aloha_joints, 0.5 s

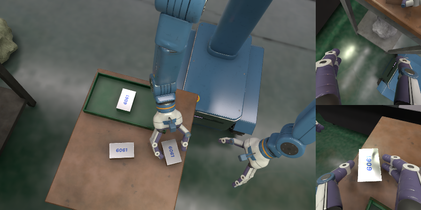R joints 94 6 92 -34 48 90, 598 -175 33, 65 36 -67, 48 -88 0, 65, tips 0 -42 145, 12 40 147, -12 40 146. L joints 97 -15 76 81 -20 -32, 583 26 26, 18 -38 -91, -86 -51 4, 126, tips 0 75 145, 12 -74 147, -12 -74 147. Torso joints 621. Camera 805 -241 864, -39 -2 -92, -24 97 8
[1.697, -0.259, 1.320, 1.417, -0.357, -0.551, 1.00, 0.000, 0.075, 0.145, 0.012, -0.074, 0.147, -0.012, -0.074, 0.147, 1.634, 0.099, 1.609, -0.599, 0.835, 1.573, 0.51, 0.000, -0.042, 0.145, 0.012, 0.040, 0.147, -0.012, 0.040, 0.146, 0.621]

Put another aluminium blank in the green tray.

[1.696, -0.259, 1.319, 1.416, -0.358, -0.550, 1.00, 0.000, 0.075, 0.145, 0.012, -0.074, 0.147, -0.012, -0.074, 0.147, 1.606, 0.093, 1.577, -0.595, 0.833, 1.577, 0.45, 0.000, -0.036, 0.145, 0.012, 0.034, 0.147, -0.012, 0.034, 0.146, 0.621]
